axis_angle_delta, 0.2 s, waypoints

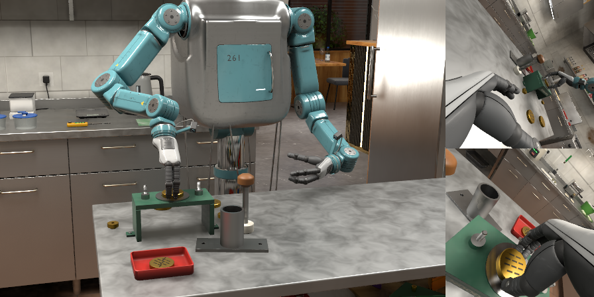R 484 -374 115, 0 0 -100, 97 -23 0, 47, tips 14 15 124, 21 77 125, 4 75 125. L 326 69 97, -37 -92 13, -87 39 31, 96, tips 15 12 123, 21 -106 124, 4 -106 125. Base. Camera 1804 -780 556, -90 37 -23, 38 92 1

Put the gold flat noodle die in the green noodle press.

right position: 0.0 0.0 -0.1; rotation: 0.00 0.00 1.00 1.0; gripper: 3.2; thumb: 0.1 0.5 0.0; index: 0.0 -0.3 0.0; middle: 0.0 -0.2 0.0
left position: 0.0 0.0 0.0
base: 0.0 0.0 0.0
